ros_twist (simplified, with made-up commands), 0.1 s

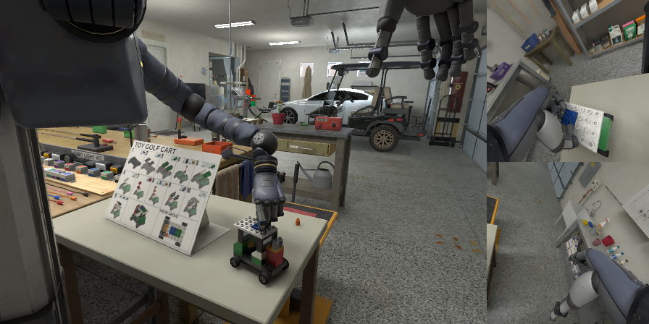R 442 -316 485, 0 0 -100, 100 0 0, 96, tips 15 -12 123, 21 106 124, 4 106 125, -13 107 122, -28 104 102. L 388 -12 119, -1 0 -100, 35 94 0, 19, tips 16 -23 107, 17 -70 108, 6 -44 73, -10 -40 64, -21 -39 58. Base. Camera 83 -595 458, 39 89 -25, 92 -40 1

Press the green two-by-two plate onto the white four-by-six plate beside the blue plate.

right_twist: {linear: {x: 0.000, y: 0.000, z: 0.000}, angular: {x: 0.00, y: 0.00, z: 0.00}}
right_gripper: {position: 0.096}
right_thumb: {thumb_x: 0.000, thumb_y: 0.000, thumb_z: 0.000}
right_index: {index_x: 0.000, index_y: 0.000, index_z: 0.000}
right_middle: {middle_x: 0.000, middle_y: 0.000, middle_z: 0.000}
right_ring: {ring_x: 0.000, ring_y: 0.000, ring_z: 0.000}
right_little: {little_x: 0.000, little_y: 0.000, little_z: 0.000}
left_twist: {linear: {x: 0.028, y: 0.065, z: 0.049}, angular: {x: 0.04, y: 0.16, z: 0.13}}
left_gripper: {position: 0.019}
left_thumb: {thumb_x: 0.000, thumb_y: 0.000, thumb_z: 0.000}
left_index: {index_x: 0.000, index_y: 0.000, index_z: 0.000}
left_middle: {middle_x: 0.000, middle_y: 0.001, middle_z: 0.013}
left_ring: {ring_x: 0.000, ring_y: 0.000, ring_z: 0.000}
left_little: {little_x: 0.000, little_y: 0.000, little_z: 0.000}
cmd_vel: {linear: {x: 0.000, y: 0.000}, angular: {z: 0.00}}
